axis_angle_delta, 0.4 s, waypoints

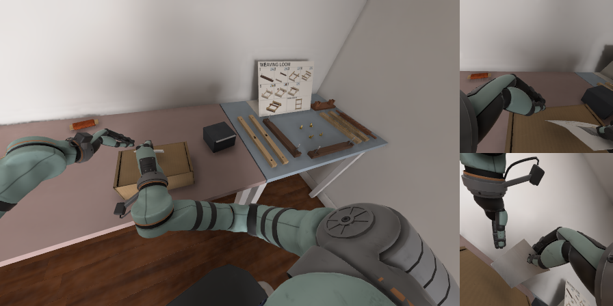R 544 -48 177, 82 -19 -54, 52 -14 84, 0, tips 13 35 104, 18 46 105, 4 44 106. L 632 -8 152, -5 -79 -61, -100 7 0, 0, tips 12 -35 104, 18 -42 106, 3 -41 105. Base. Camera 176 -47 531, 52 -44 -73, -54 -83 11

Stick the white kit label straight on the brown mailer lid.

right position: -0.1 0.4 -4.3; rotation: -0.05 -0.88 -0.47 3.0; thumb: 0.0 0.3 -0.1; index: 0.0 -0.1 0.0; middle: 0.0 -0.1 -0.1
left position: 0.0 0.0 0.0; thumb: 0.1 -0.3 -0.1; index: 0.0 0.2 -0.1; middle: 0.0 0.1 0.0
base: 0.0 0.0 0.0
